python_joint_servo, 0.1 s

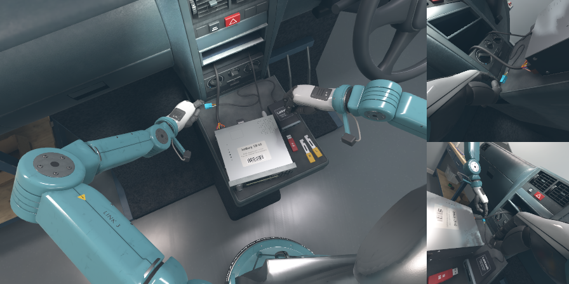R joints 66 32 -66 107 55 -48 11, 517 5 117, 17 26 -95, 51 80 31, 0, tips 14 48 122, 22 49 125, 7 50 125. L joints 111 51 -148 99 149 18 -51, 565 292 8, 27 -5 -96, -85 46 -26, 0, tips 32 -78 95, 28 -110 121, 6 -40 64. Torso joints 269. Base. Camera 159 179 804, 38 5 -93, -4 -100 -7
right.servo_j([1.147, 0.558, -1.147, 1.862, 0.961, -0.830, 0.193])
right.gripper.move(0.000)
right.move_thumb(0.014, 0.048, 0.122)
right.move_index(0.022, 0.049, 0.125)
right.move_middle(0.007, 0.050, 0.125)
left.servo_j([1.933, 0.897, -2.581, 1.724, 2.600, 0.318, -0.886])
left.gripper.move(0.000)
left.move_thumb(0.032, -0.078, 0.095)
left.move_index(0.028, -0.110, 0.121)
left.move_middle(0.006, -0.040, 0.064)
torso.move(0.269)
base.move(0.000, 0.000, 0.000)

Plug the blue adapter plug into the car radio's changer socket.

right.move_thumb(0.019, 0.072, 0.109)
right.move_index(0.019, 0.029, 0.115)
right.move_middle(0.005, 0.040, 0.119)
left.servo_j([1.937, 0.871, -2.580, 1.725, 2.643, 0.329, -0.907])
left.move_index(0.029, -0.110, 0.121)
left.move_middle(0.005, -0.040, 0.064)
